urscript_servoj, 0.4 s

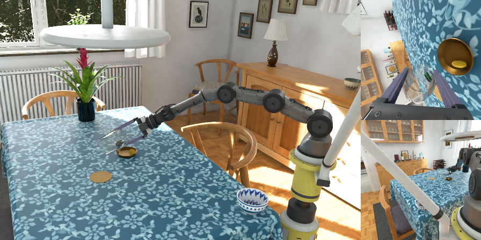R joints 7 71 8 44 -85 -27 -4, 808 10 99, 81 36 -46, -53 9 -85, 67. Camera 221 1276 722, 23 -91 -36, -96 -26 5
servoj([0.1231, 1.2473, 0.1465, 0.7690, -1.4859, -0.4741, -0.0630])
rq_move(42)

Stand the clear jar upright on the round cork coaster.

servoj([0.1133, 1.3410, -0.0268, 0.7167, -1.9718, -0.5520, 0.1803])
rq_move(74)
